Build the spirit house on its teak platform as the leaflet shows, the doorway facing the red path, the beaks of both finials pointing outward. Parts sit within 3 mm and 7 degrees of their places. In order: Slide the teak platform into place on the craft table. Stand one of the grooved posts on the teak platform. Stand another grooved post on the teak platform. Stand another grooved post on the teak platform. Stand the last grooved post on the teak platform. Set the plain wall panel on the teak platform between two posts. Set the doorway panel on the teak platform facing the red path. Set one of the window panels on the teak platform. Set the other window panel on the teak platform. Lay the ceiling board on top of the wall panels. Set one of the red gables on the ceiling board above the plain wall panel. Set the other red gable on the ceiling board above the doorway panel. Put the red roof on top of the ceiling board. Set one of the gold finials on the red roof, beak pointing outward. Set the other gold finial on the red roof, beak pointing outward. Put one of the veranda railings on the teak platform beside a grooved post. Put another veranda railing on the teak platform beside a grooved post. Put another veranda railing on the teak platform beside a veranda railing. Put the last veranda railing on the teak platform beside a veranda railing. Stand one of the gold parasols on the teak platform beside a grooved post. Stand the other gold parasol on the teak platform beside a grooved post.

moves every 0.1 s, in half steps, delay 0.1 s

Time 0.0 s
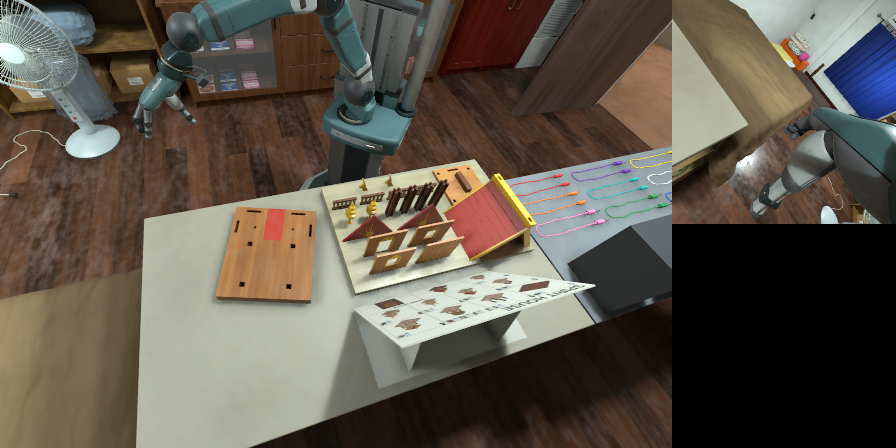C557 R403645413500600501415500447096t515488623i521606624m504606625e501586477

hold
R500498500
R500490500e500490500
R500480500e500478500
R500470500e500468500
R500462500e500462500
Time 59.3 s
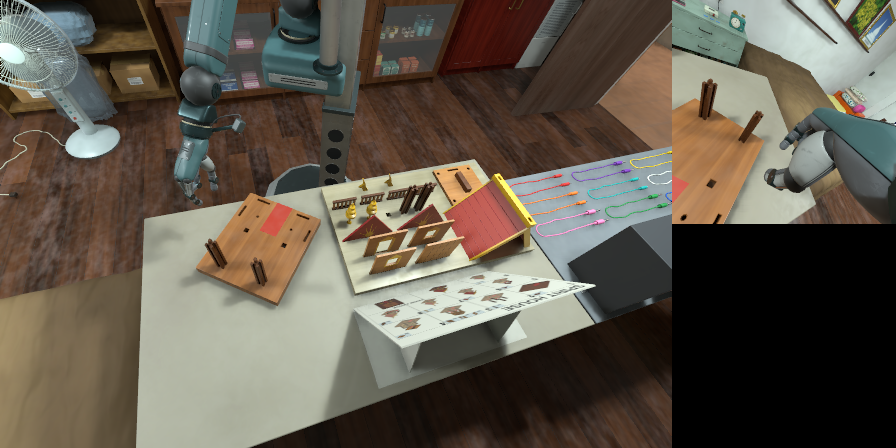C557 R439652363511599494455499411022t515521624i515573626m506543574e465544458

R502498501 B486499548
R502498501 B483499556
B481499563
R503500499 B479499569
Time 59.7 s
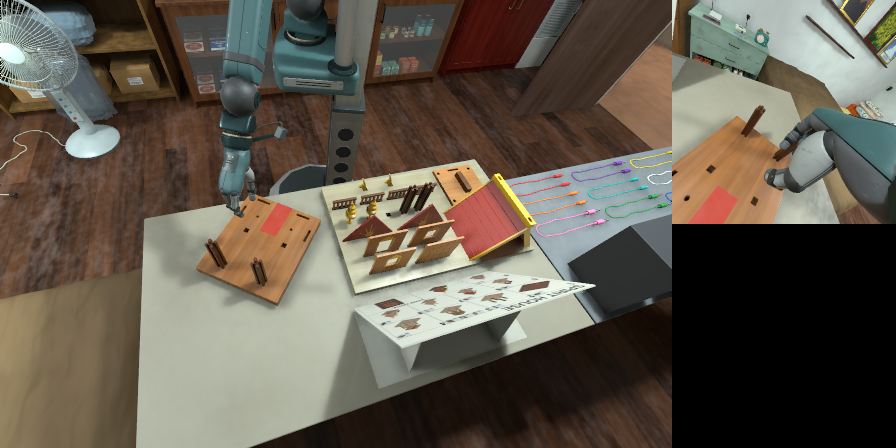C557 R475652355511599496472499404022t515521624i515573626m506543574e482544453

B477498574
B476498578
B476498579
B476498579
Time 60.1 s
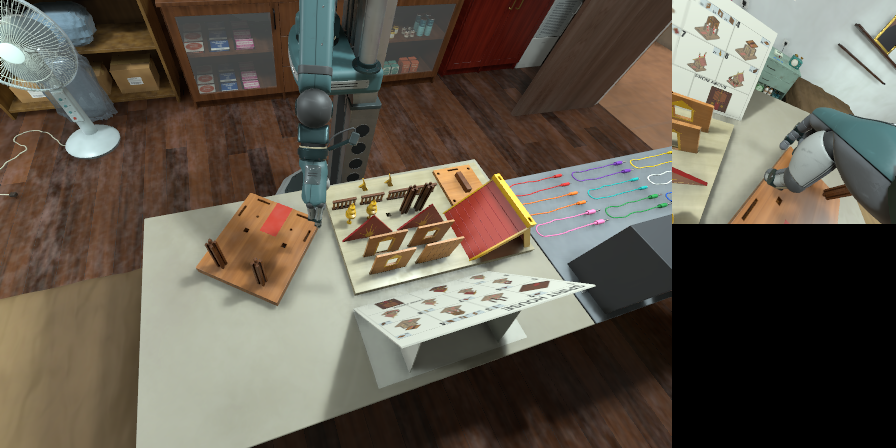C557 R523652355512599499495499400022t515521624i515573626m506543574e507544451

B477498577
B477498573
B479498568
B481499562
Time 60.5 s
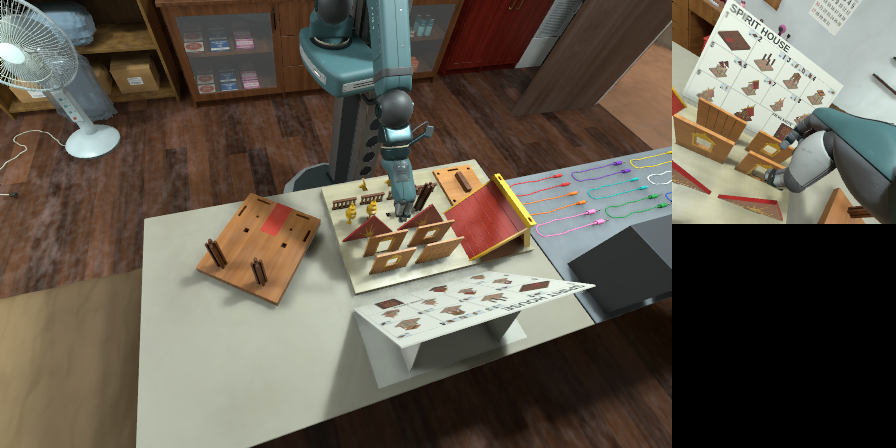C557 R568652365512599502518499402022t515521624i515573626m506543574e531544455

B483499554
B485499546
B489499537
R497500501 B492499526
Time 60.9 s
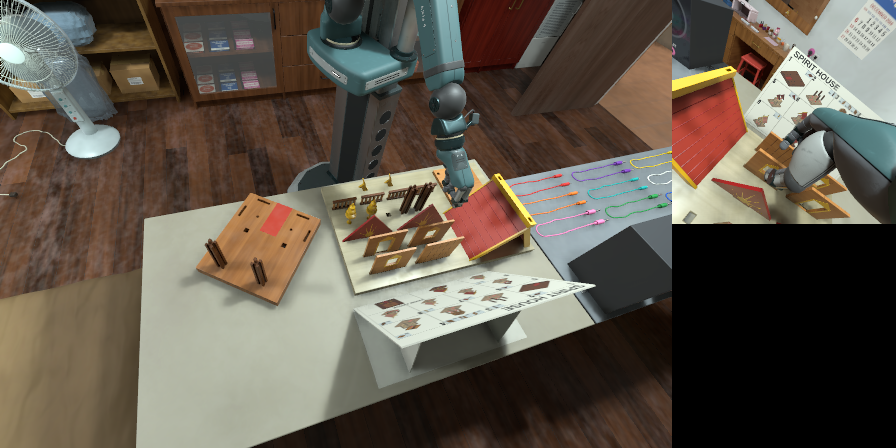C557 R594652375511599503531499405022t515521624i515573626m506543574e546544461

B495499515
R497498498
R498498499
hold
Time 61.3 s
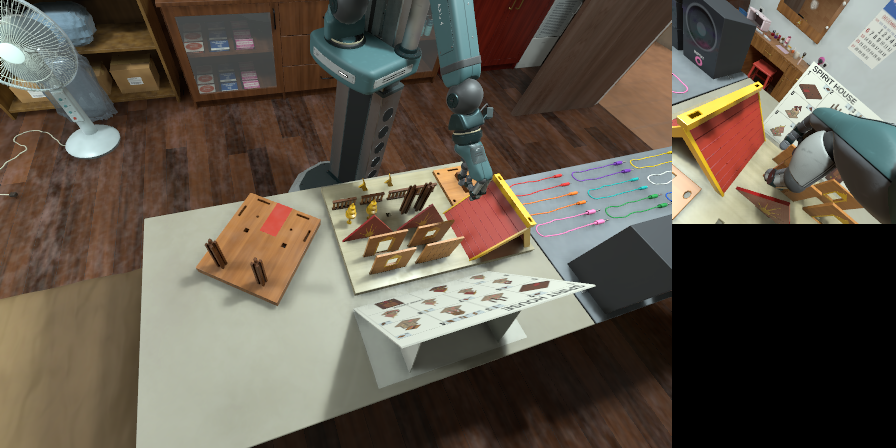C557 R600652379511599503534499406022t515521624i515573626m506543574e548544462

hold
hold
R483506515500502500500 B500500500
R465512532
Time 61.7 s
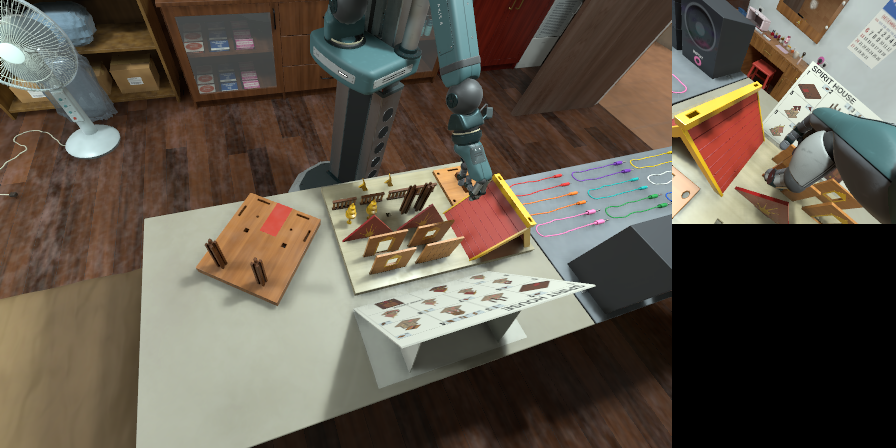C557 R600652379511599503534499406022t515521624i515573626m506543574e548543463

R448516545500504500500
R440520554502506501500
R442522551502506501500
R452524543502506501500
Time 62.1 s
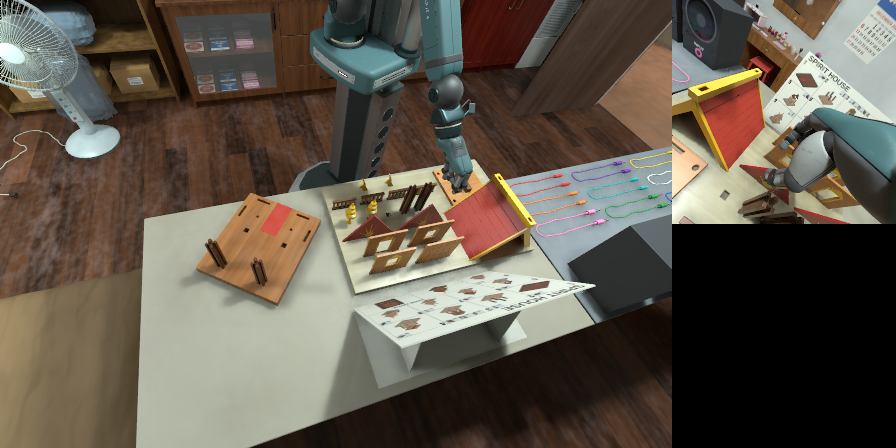C557 R588656389511599503531500405022t515521624i515573626m506543574e543538466

R472530524
R490536508
R498536499
R500532500
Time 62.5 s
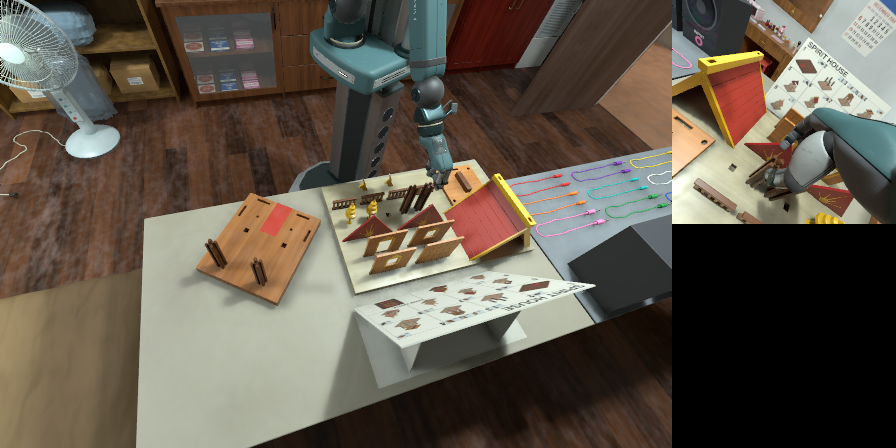C557 R583663394511599504529500404022t515521624i515573626m506543574e544540464

R499518502
R500506500
R500502500
hold
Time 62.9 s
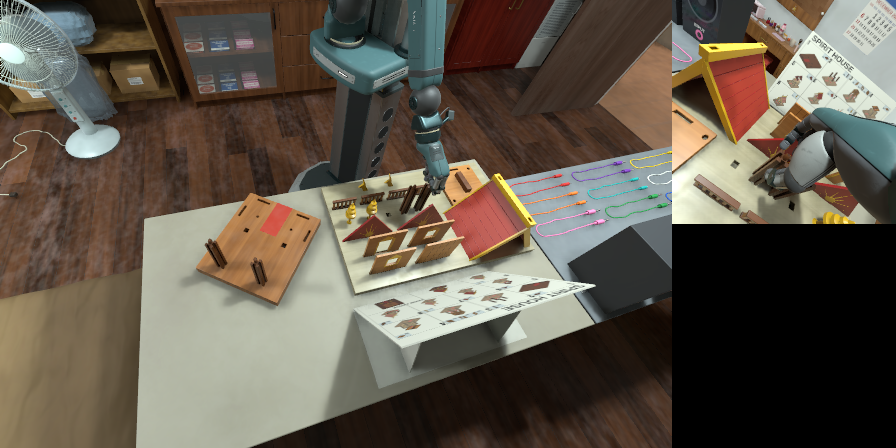C557 R583667394511599504529500404022t515521624i515573626m506543574e544542463

hold
hold
R500480500
R500460500
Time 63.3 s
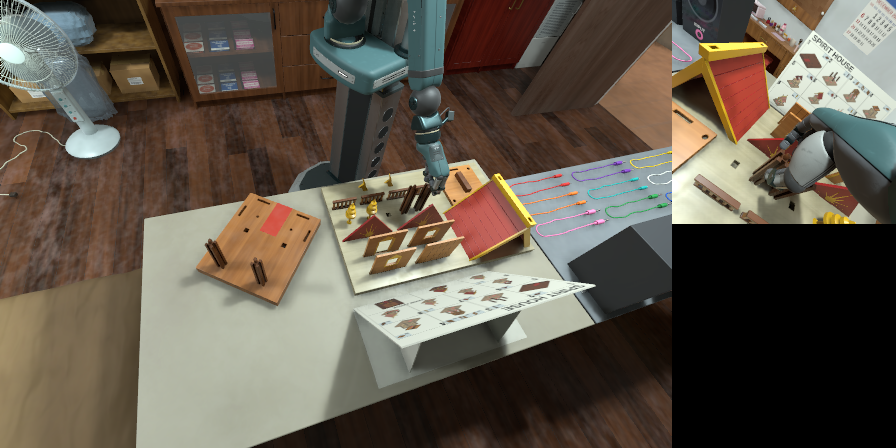C557 R583665394511599504529500404022t515521624i515573626m506543574e544541463

R499458502
R499466502
R500482500
R500494500
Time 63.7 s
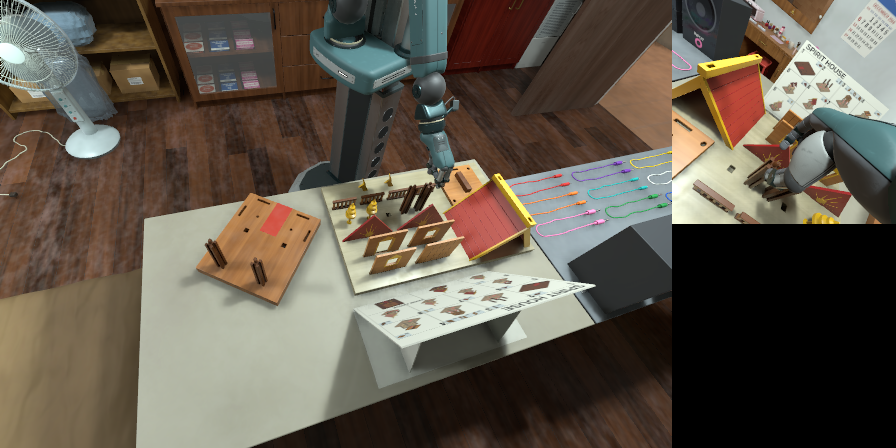C557 R583658394511599504529500404022t515521624i515573626m506543574e542537467

hold
R500498500
hold
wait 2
R495510497
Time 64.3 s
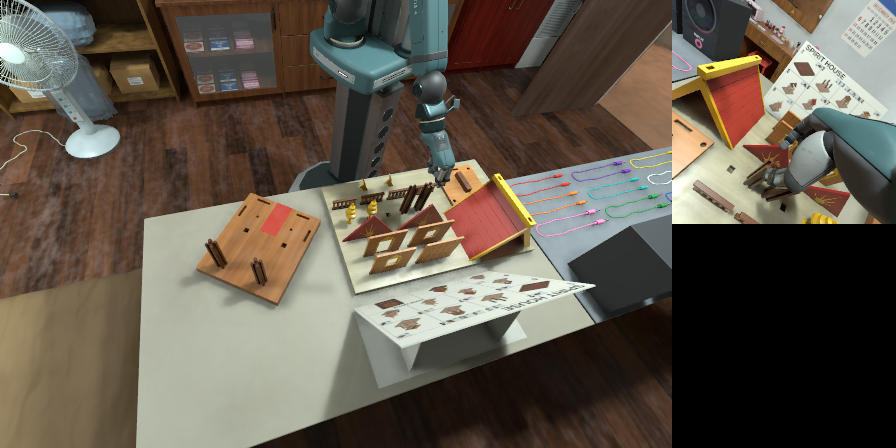C557 R583658394511599504529500404022t515521624i515573626m506543574e542537468

R489520495498502499500
R491528496
R497530498
R498528499
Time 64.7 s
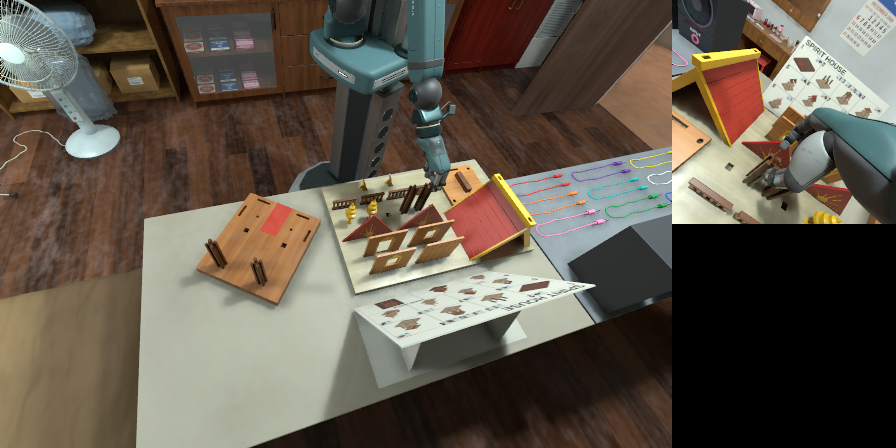C557 R582663393512599503528500404022t515521624i515573626m506543574e543540464

R500524500
R499514502
R499506502
hold
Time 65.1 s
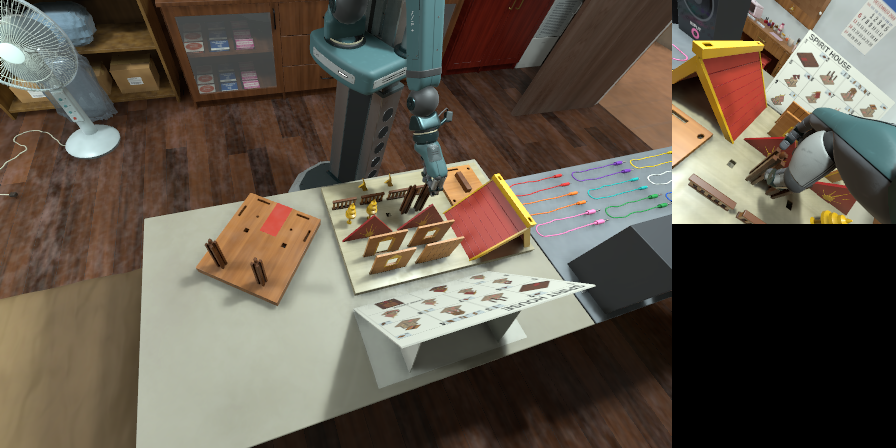C557 R582667393512599503528500404022t515521624i515573626m506543574e544542462

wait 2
Rt500504501i500494500
hold
Rt500504500i500494500
Rt499506500i500494500
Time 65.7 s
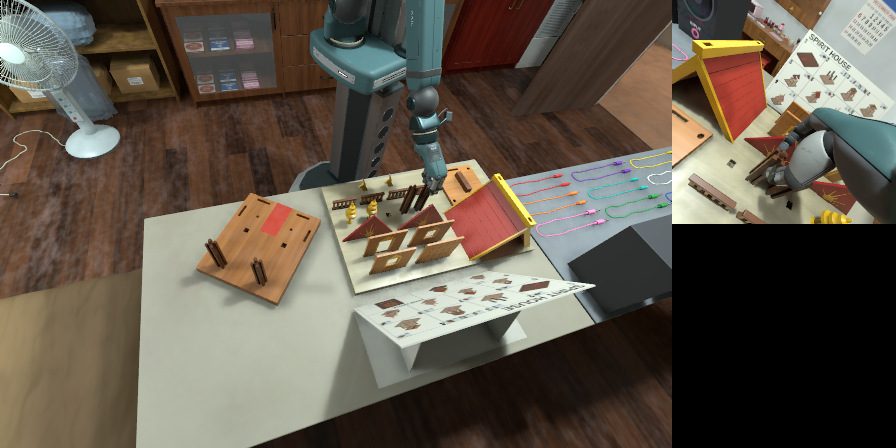C557 R582667393512599503528500404015t516525625i515567626m506543574e544542462

Rt499506500i500494500
Ri501494500
Rt500505500i500493500
Rt500506500i500493500
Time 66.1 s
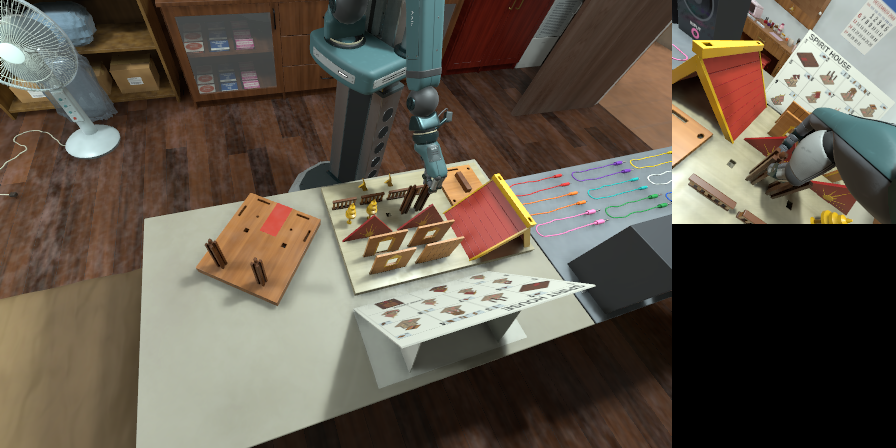C557 R582667393512599503528500404007t515530625i515561626m506543574e544542462

Rt500504499i500496499
Rt501509497i502491496m500500498
Rt502514495i503486494m500500497
Rt502516495i503486495
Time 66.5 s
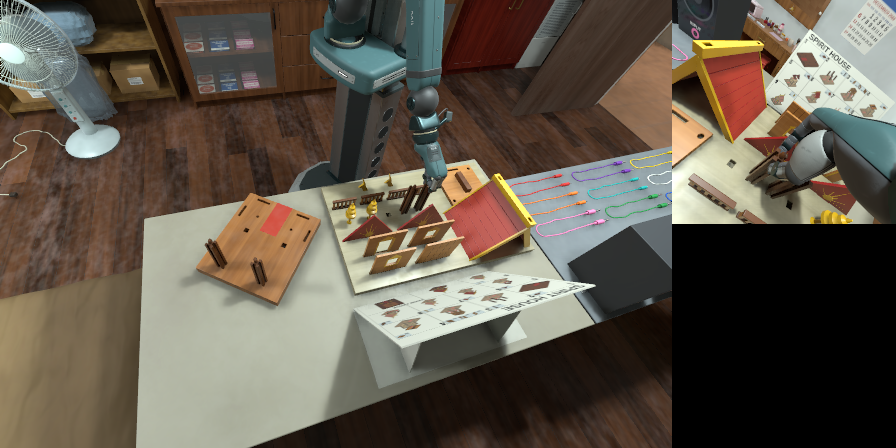C557 R582667393512599503528500404005t515531625i516560625m506543573e544542462

R500488500i502485495m500500497
R500472500m500500497
R500452500m500500497
R499432502m500500497
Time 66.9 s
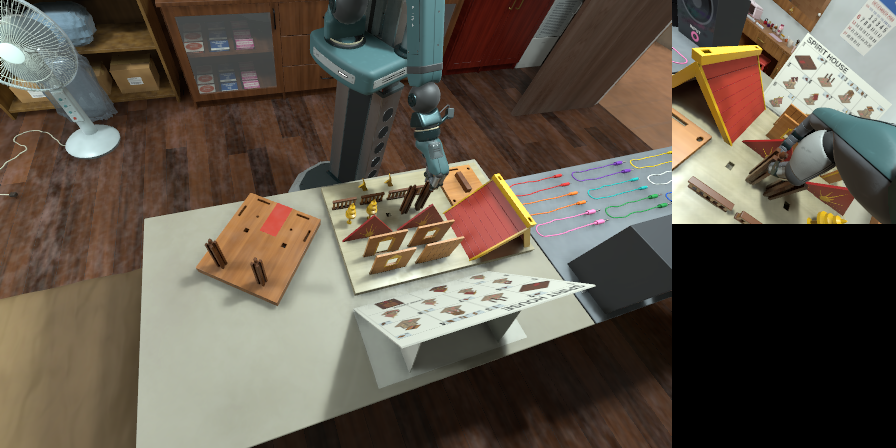C557 R582661393512599503528499404005t515532624i516559625m506544569e542538465

R499416502
R500402500t501513496i502488496m500500497
R498392499t501508498i501493498m500500497
R497390498t501507498i501494498m500500497
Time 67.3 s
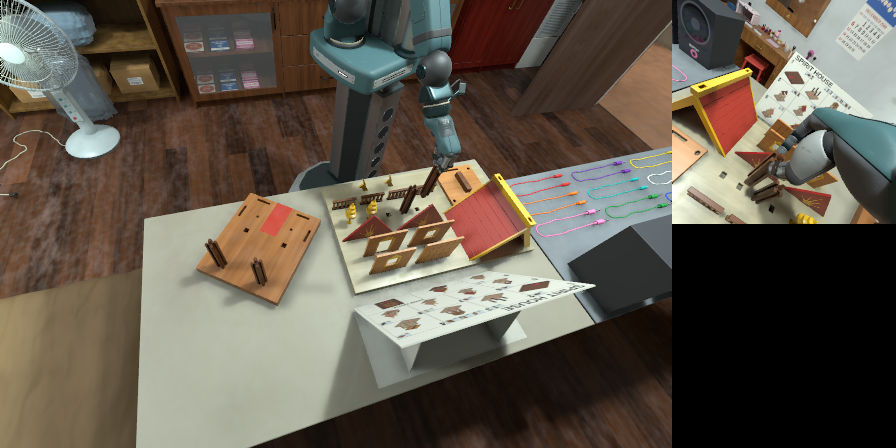C557 R582637393512599503528499404005t515532624i516559626m506544565e537529477

R479402491502504501500m500501498
R450426481502512501500
R423460471500518500500
R406496464500520500500
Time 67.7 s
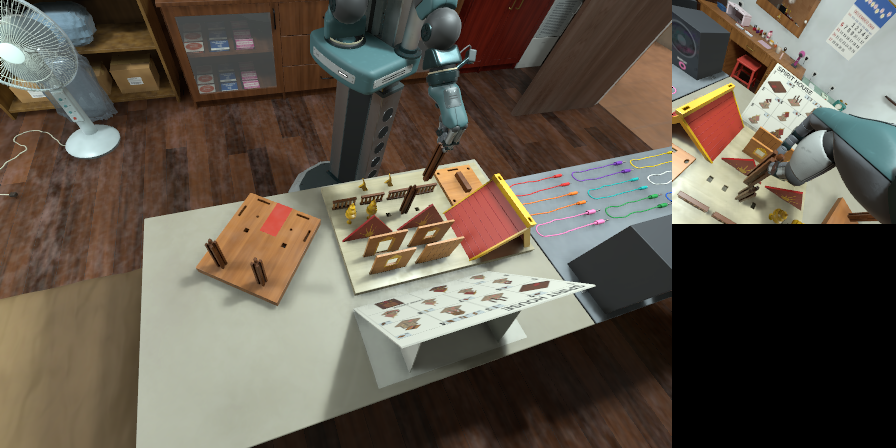C557 R572624389512599502520500402006t515531624i516560626m506545564e530524485

R398518461500522500500t501508498i501492498
R397526460499522502500t501510497i501491497
R396528462499520502500t501511497i502490497
R394526461499520502500t501513496i502488496m500500499
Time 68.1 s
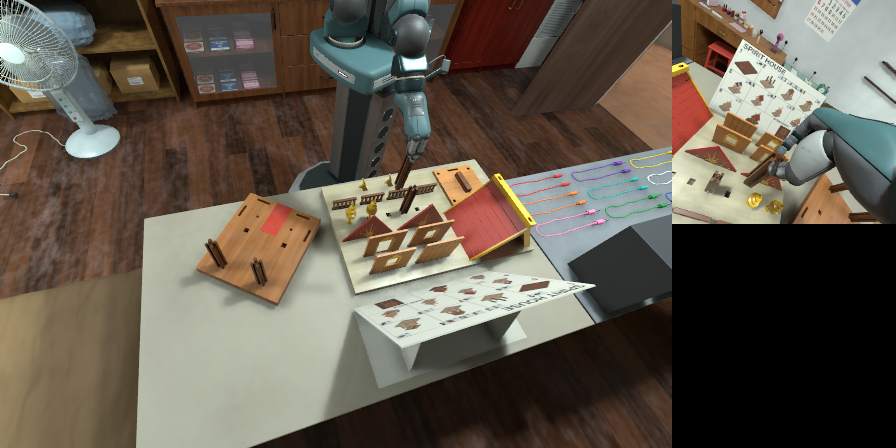C557 R551629381512599500504500400006t515532624i516559626m506545564e526526480

R394526461499522502500t501514496i502487495
R394526461499522502500t501515496i502485495
R393526462499520502500
R393524462499520502500
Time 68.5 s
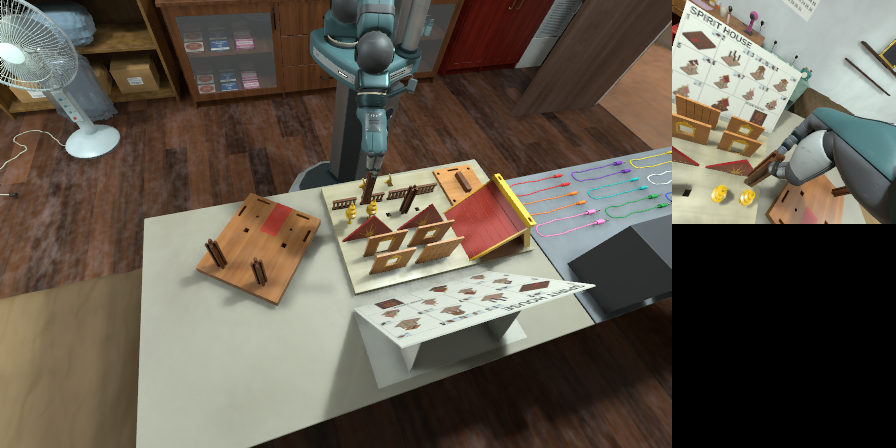C557 R526635371511599498486500401005t515532624i516559626m506545563e520530473

R393524462499518502500
R395526464499518502500
R395526464499518502500
R396524462499518502500
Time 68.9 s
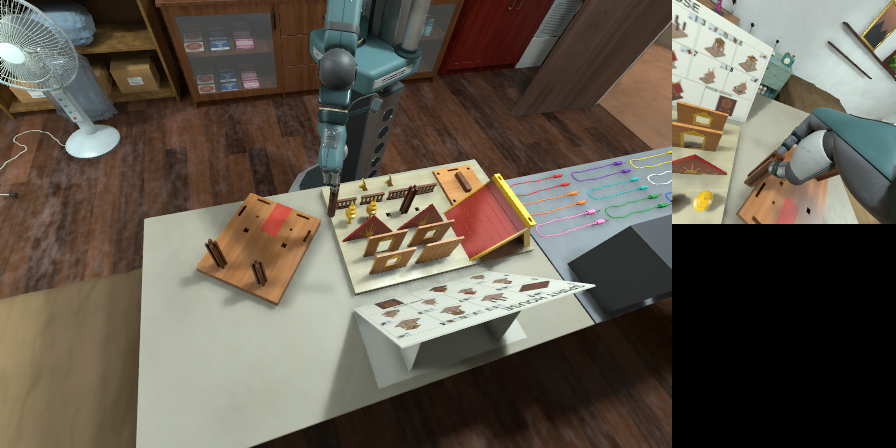C557 R503641363510599496473499404005t515532625i516559626m506545563e513535464

R396526462499516502500
R396530465499516502500
R408540468499514502500
R432558476499510502500
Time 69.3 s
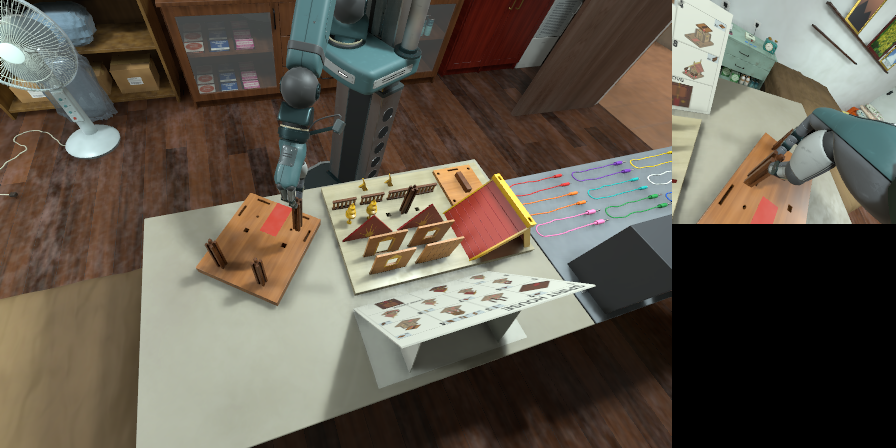C557 R483649355509599495463499407005t515532625i516559626m506545563e504544456

R458564487499506502500
R482552495
R494534501t502513496i502488496
R499514502t501508498i501492498
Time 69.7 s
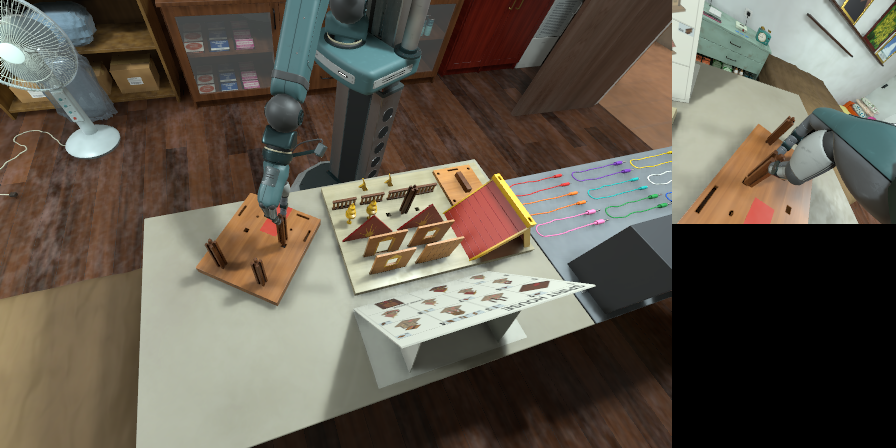C557 R480659354509599495461499408005t515532624i516559626m506545563e501551451

R500504500t501507498i501493498
R500500500m500500501
hold
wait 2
R500500500
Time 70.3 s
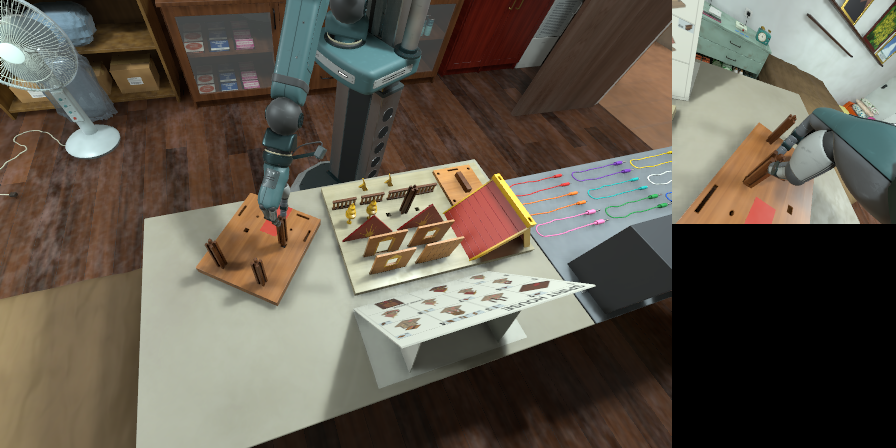C557 R480659354509599495461499408006t515532624i516560626m506545564e501551450

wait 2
R502494501497502498500
R502492501494504498500
R500494500497504498500
R498498499498502499500
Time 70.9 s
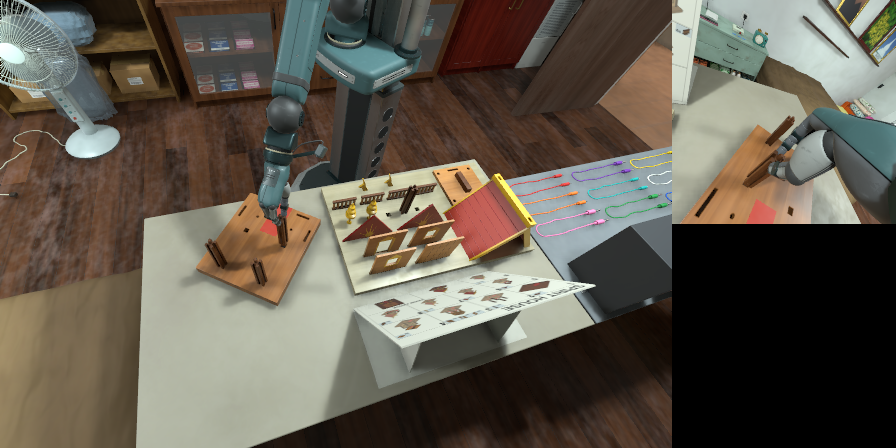C557 R480658354510599492459497409006t515532624i516560626m506545564e501550451

R500498500
hold
hold
hold
R497504501
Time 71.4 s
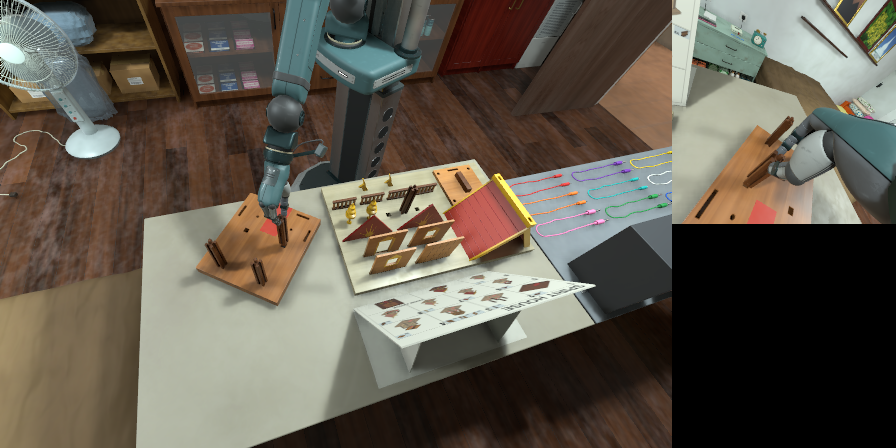C557 R480658354510599492459496409006t515532624i516560626m506545564e501550451

R497508501
R497512501
R499514502
R499518502
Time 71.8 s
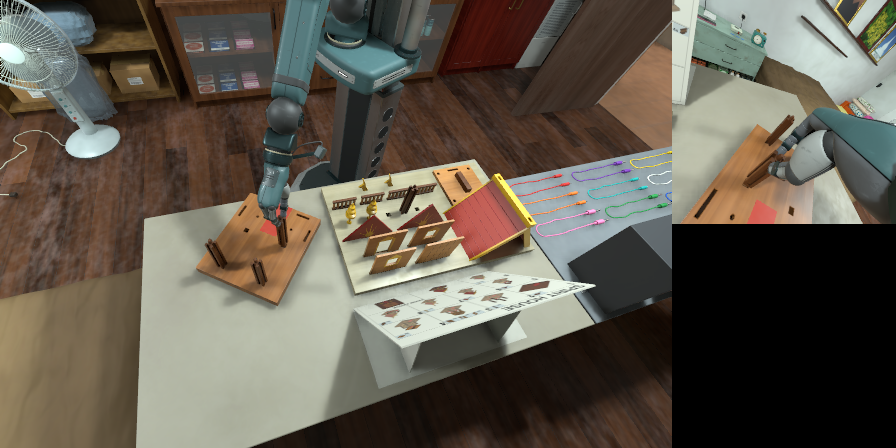C557 R479660354510599492459496409006t515532624i516560626m506545564e501552450

R500518500
R500512500
hold
R499502502
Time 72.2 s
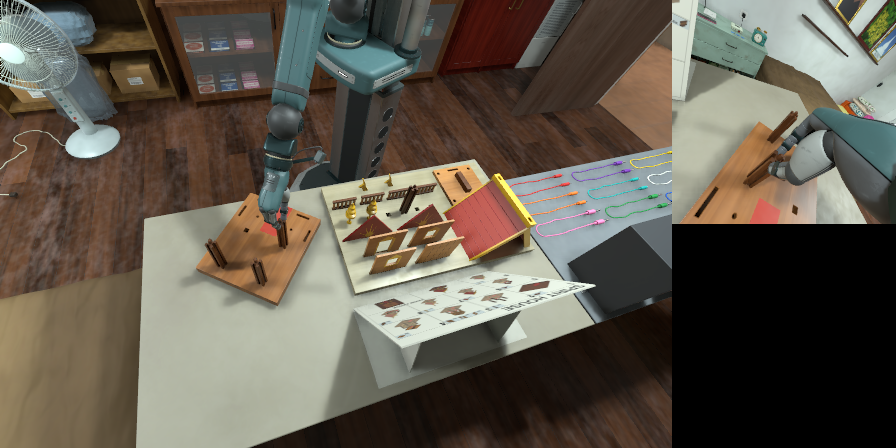C557 R479663354510599491459496409006t515532624i516560626m506545564e500553449

Rt501507498
hold
Rt501509498i501491497
Rt501510497i502490496
Rt501512497i502489496m500500499
Rt501509497i501491497
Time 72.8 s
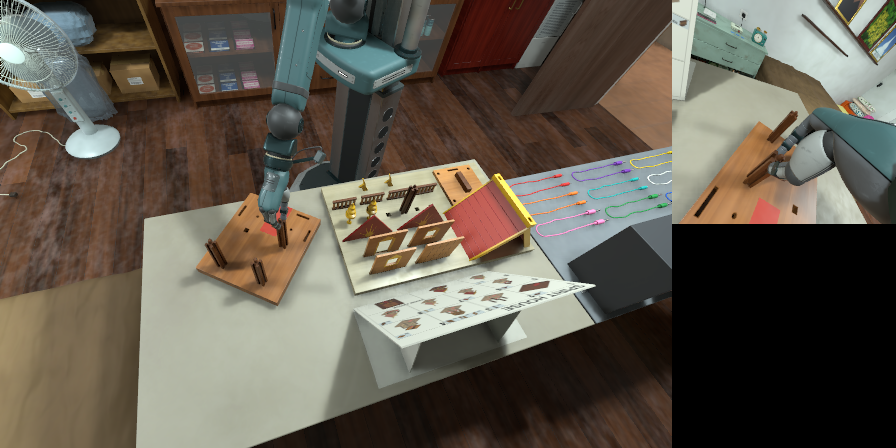C557 R479663354510599492459496409005t515532624i516559625m506545563e500553449

Rt500503499i500497499m500500499
Rt500499500i500501500m500500501
Rt500497500i500503500m500500501
Rt500495500i499505500
Rt500488500i499513500m500498503
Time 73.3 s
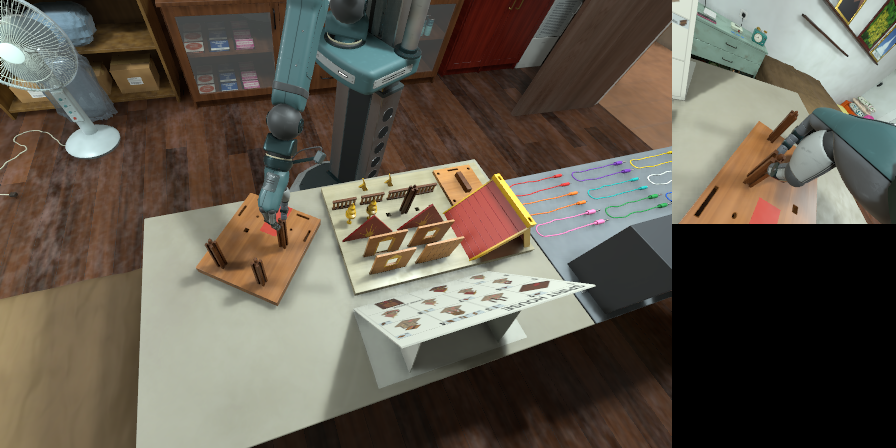C557 R479663354510599492459496409012t515527624i515564625m507545564e500553449

R500500500t500491500m500498505
Rt500495500i500507500m500499507
Rm500500506
Ri500499500m500501505
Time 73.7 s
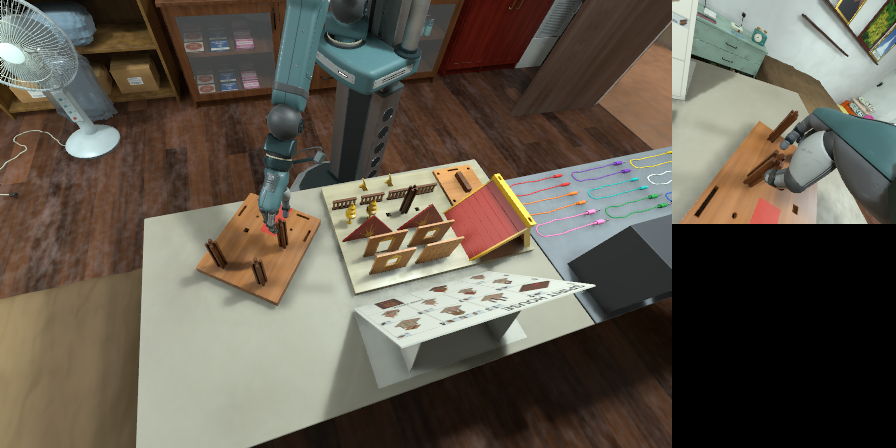C557 R479663354510599492459496409023t515520624i515573626m507543571e500553449

R500496500i500499500
R500482500
R502466501m500500501
R507458504
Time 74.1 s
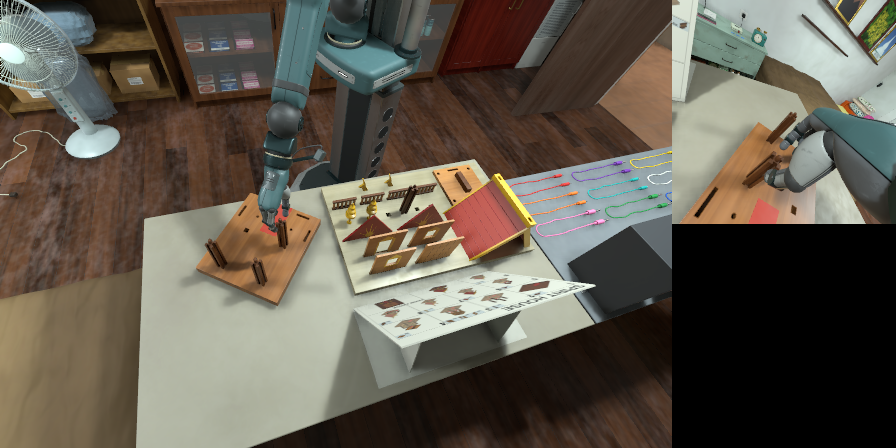C557 R480658354510599491459496409023t515520624i515573626m507543573e501551451

R517462507500498500500
R544478517500492500500
R572494529502486501500
R592500535502482501500
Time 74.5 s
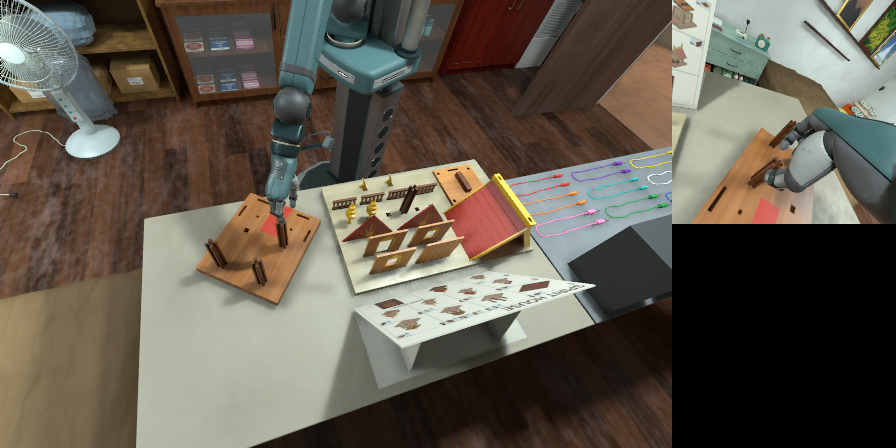C557 R491654359509599493466496406023t515520624i515573626m507543574e505545455

R598500536502482501500t500501500
R602502539502480501500
R602502539503478502500
R602500539503478502500
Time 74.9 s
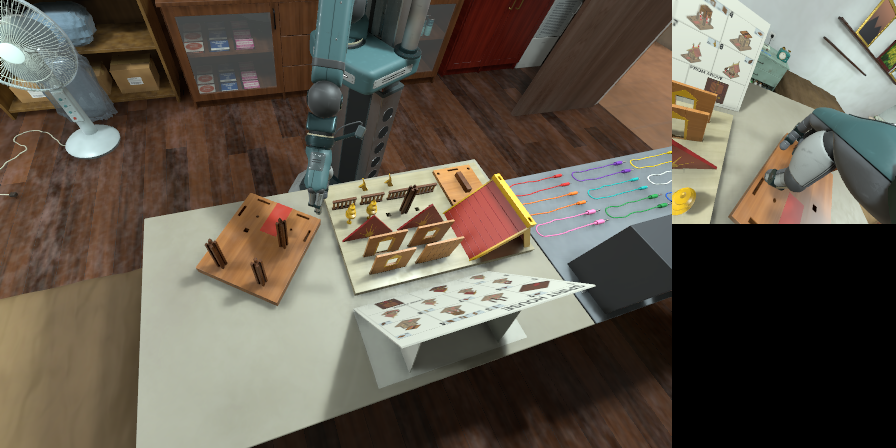C557 R510655366509599495479497402022t515521624i515573626m507543574e513540459

R603500537502478501500
R604502538502478501500
R604502538502478501500
R606502539502476501500
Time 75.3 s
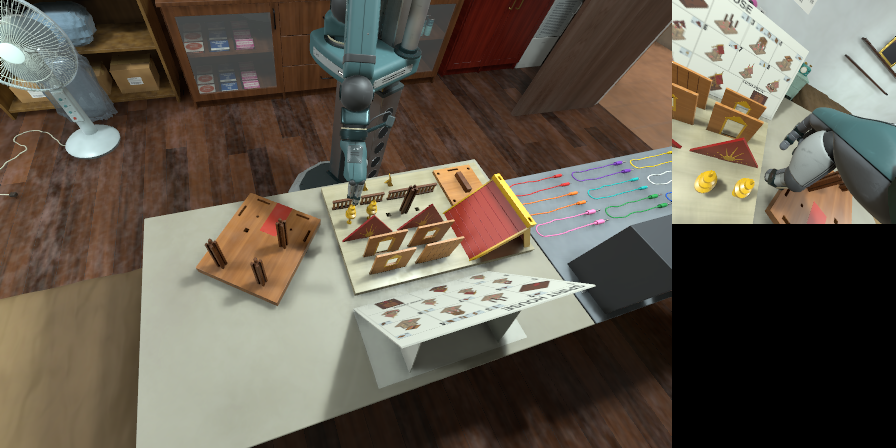C557 R532655375508600497496498400022t515521624i515573626m507543574e522537462

R604500538502476501500
R603500540502476501500
R603500540502476501500
R598500536502476501500
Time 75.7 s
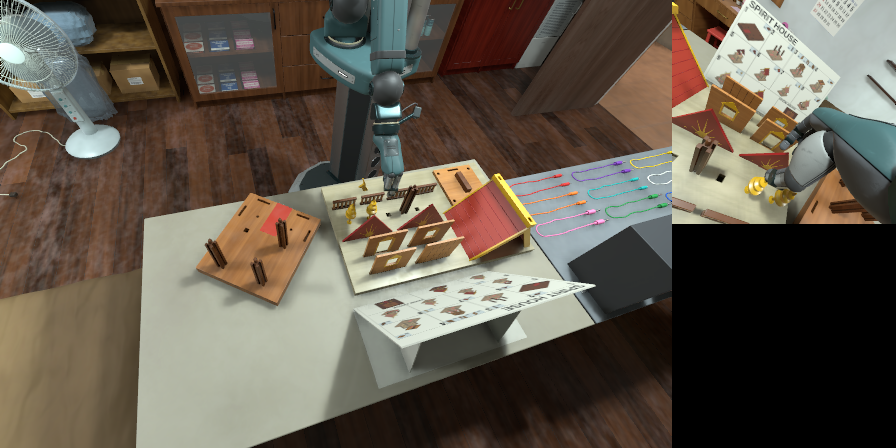C557 R553655383506600500514499401022t515521624i515573626m507543574e530535466

R589500533502478501500
R569500527500484500500
R547500519500490500500
R527500511500494500500
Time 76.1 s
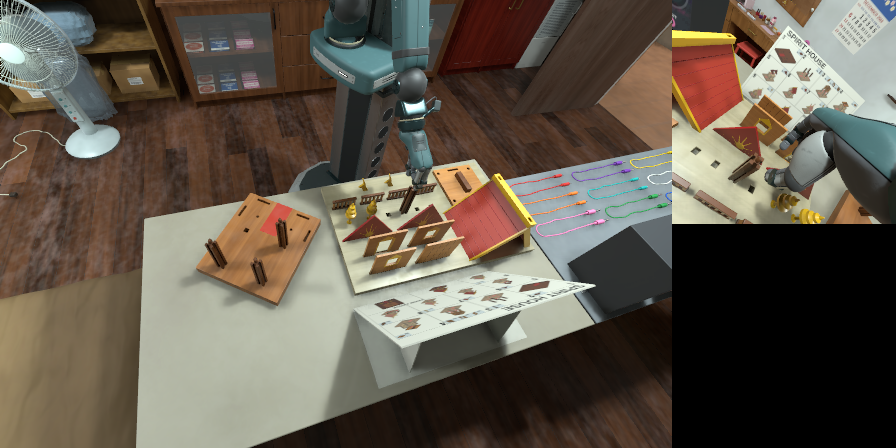C557 R568655389505600501527499404022t515521624i515573626m507543574e536535468

R512500503
R506500502
hold
hold
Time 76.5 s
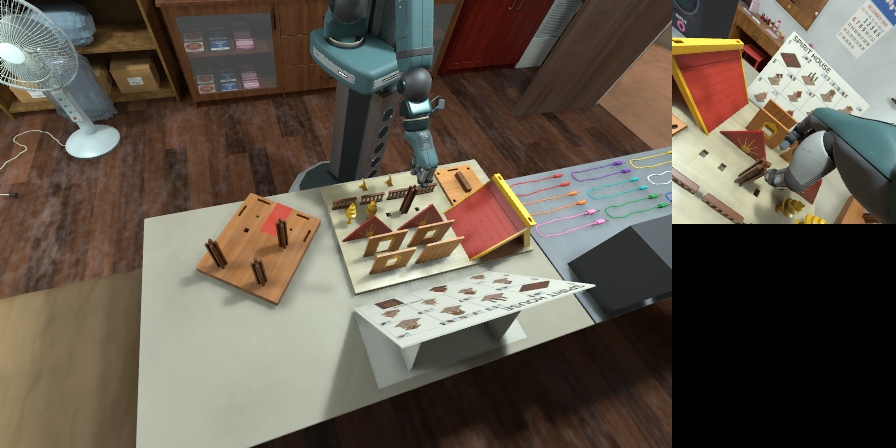C557 R570655389505600501528499404022t515521624i515573626m507543574e536535468

hold
R499516502
R501532503503502499500
R502538501
R500536500
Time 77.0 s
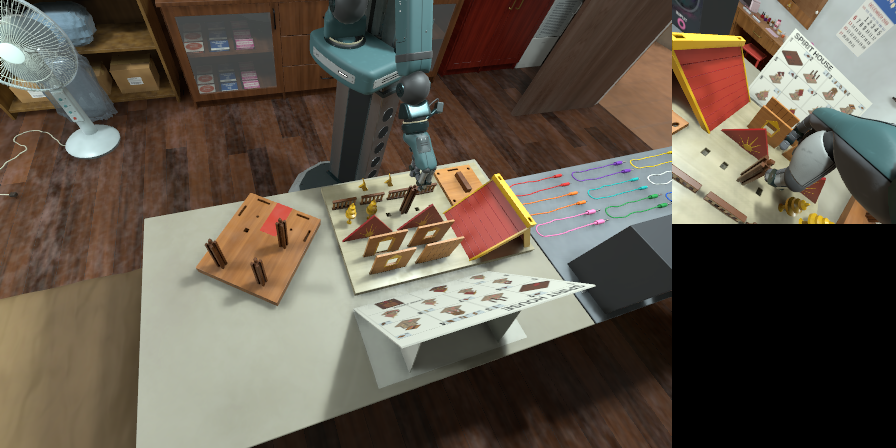C557 R570660390506600502527500404022t515521624i515573626m507543574e537537465

R500532500
R500526500
R500516500
hold
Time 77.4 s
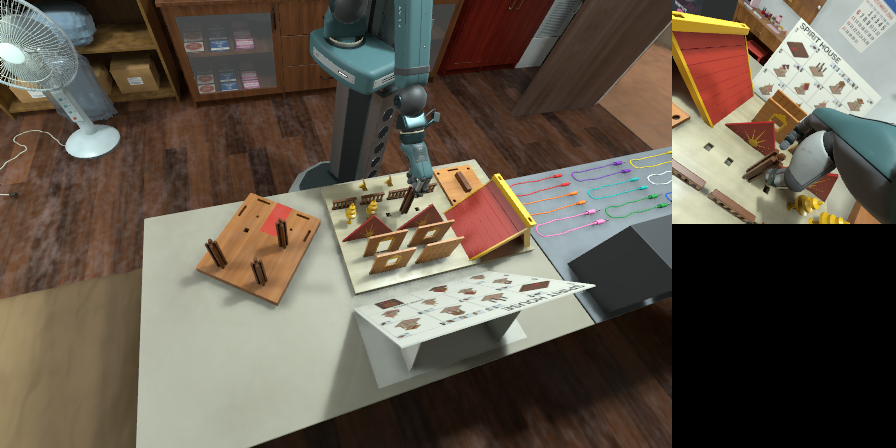C557 R570666389506600502527500404022t515521624i515573626m507543574e539541461

R499502502
hold
hold
hold
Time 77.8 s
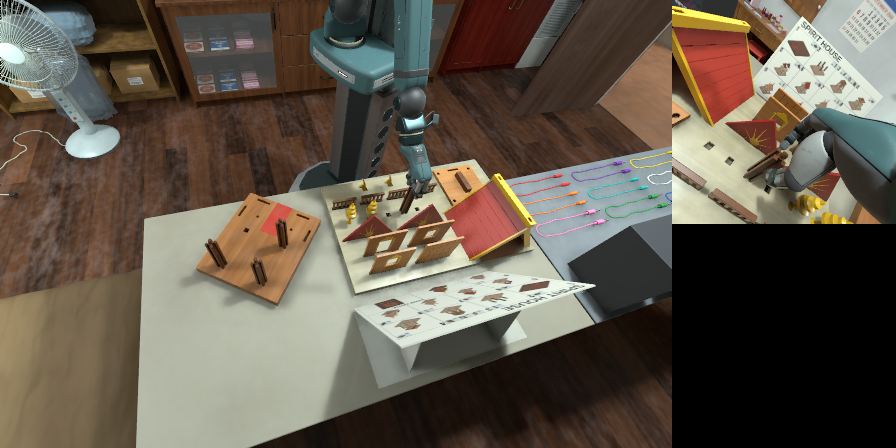C557 R570667390506600502527500404022t515521624i515573626m507543574e539541461

Rt500505500i500494500
hold
Ri500494500
Rt500504500i500494500
Rt500504500i500494500
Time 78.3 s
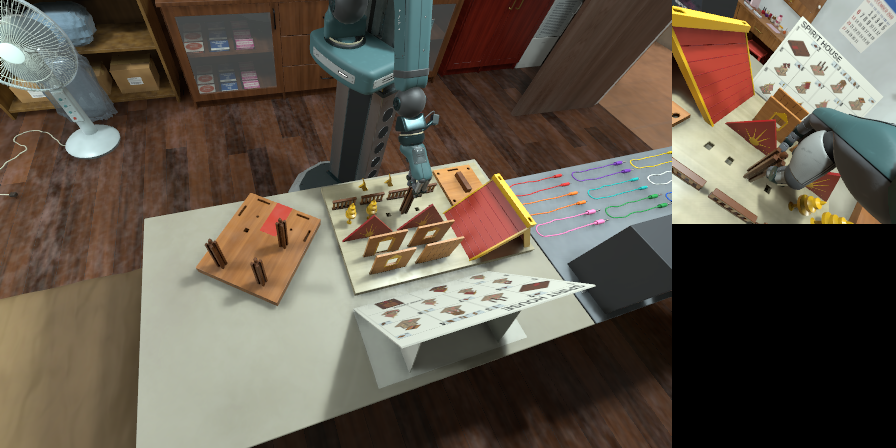C557 R570667390506600502527500404014t515526624i515567626m507543574e539541461

Rt500504500i500494500
Rt500504500i501494500
Rt500504500i501494500
Rt501502500i501496499
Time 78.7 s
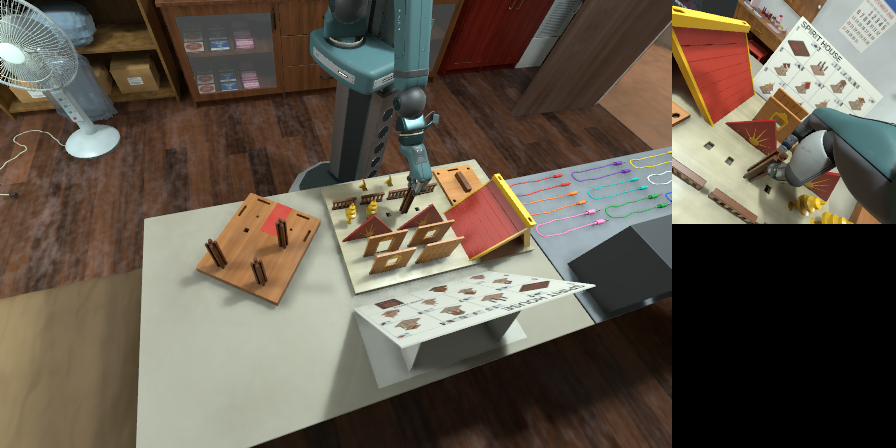C557 R570667390506600502527500404007t515530625i516560626m507543574e539541461

Rt501507498i501492497m500500499
Rt501512496i502488495m500500497
Rt501514495i502488495
R500488500t501514496i502487496m500500497
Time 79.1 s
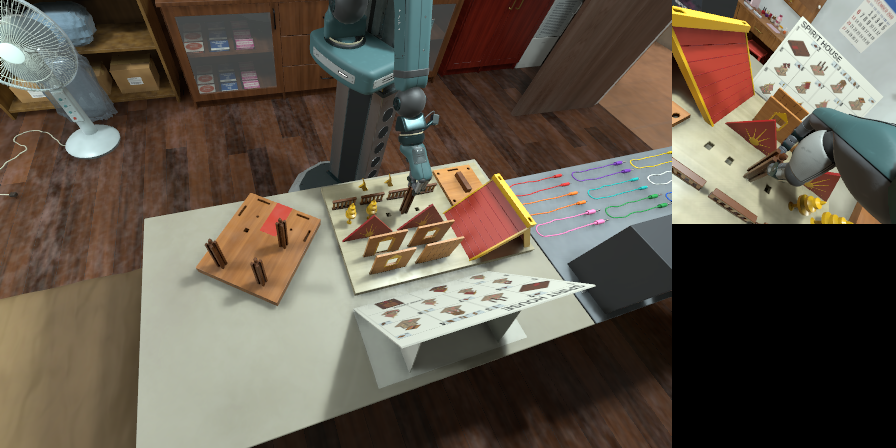C557 R570667390506600502527500404006t515530624i516559625m507543571e539541461

R500472500m500500497
R496454507t501509498i501491498m500500497
R488438518t501507499i501493498m500500497
R481428528m500500497
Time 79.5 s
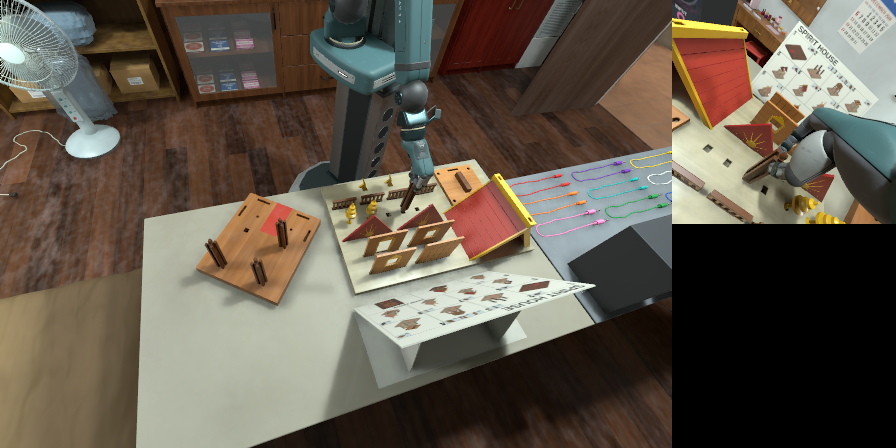C557 R569659391506600502527500404006t515531624i516559626m507544569e536535468

R477424535500502500500m500500497
R478430533
R483446525500502500500t501510497i502491497m500501498
R488468514t501511497i502490497m500501498
